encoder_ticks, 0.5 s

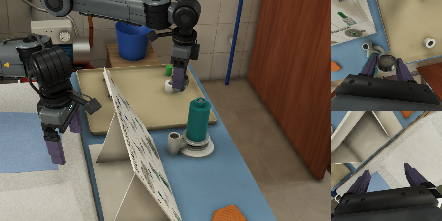R joints 15 -1 -35 92 58 -104 136, 463 -62 240, 6 13 -99, 37 -92 -10, 94. L joints 8 4 18 89 6 -98 -1, 456 404 192, 0 0 -100, -40 92 1, 53. Torso joints 686. Base. Camera 1155 -758 1030, -44 69 -58, 81 58 8
2215,2032,1653,3090,2712,870,3599,94,2142,2094,2256,3063,2120,927,2033,53,686,0,0,2048

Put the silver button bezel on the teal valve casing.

2215,2032,1653,3090,2712,869,3599,94,2290,2127,2167,2920,2215,920,2215,43,686,0,0,2048
